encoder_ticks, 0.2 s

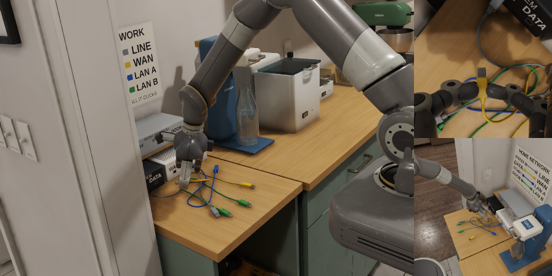R joints 2 39 9 101 -8 30 46, 679 83 63, 23 11 -97, 66 -75 7, 9, tips 0 -18 157, 30 100 175, 0 14 159, -30 96 176. Torso joints 846. Base. Camera -203 773 662, 68 -62 -38, -70 -71 -10
2065,2496,2149,3199,1954,2386,2572,9,0,-18,157,30,100,175,0,14,159,-30,96,176,846,0,0,2048

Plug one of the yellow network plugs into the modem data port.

2006,2511,2089,3173,1971,2387,2678,0,0,-7,151,30,100,175,0,-4,149,-30,96,176,846,0,0,2048
